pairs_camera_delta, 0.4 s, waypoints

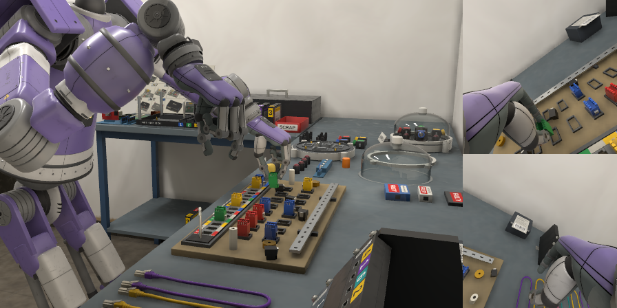R -17 -8 822, 0 98 21, 82 12 -56, 19, tips 14 23 124, 15 70 126, 7 44 74, -10 40 66. L 101 47 1217, 6 98 20, -94 -1 33, 7, tips 15 -30 124, 16 -60 125, 6 -44 69, -10 -40 61. Base. Camera 384, 0 -98 -21

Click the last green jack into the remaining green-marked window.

R: position x=+0 y=+0 z=+0 grip=+1 thumb thumb_x=+0 thumb_y=+0 thumb_z=+0 index index_x=+0 index_y=+0 index_z=-1 middle middle_x=+0 middle_y=+0 middle_z=+0 ring ring_x=+0 ring_y=+0 ring_z=+0 | L: position x=-70 y=+10 z=-8 rotation rx=+0.0 ry=+0.5 rz=+0.2 grip=-7 thumb thumb_x=+4 thumb_y=-33 thumb_z=-14 index index_x=+6 index_y=+31 index_z=-16 middle middle_x=+0 middle_y=+0 middle_z=-3 ring ring_x=+0 ring_y=-1 ring_z=-4 | base forward=+0 left=+0 turn_left=+0.0
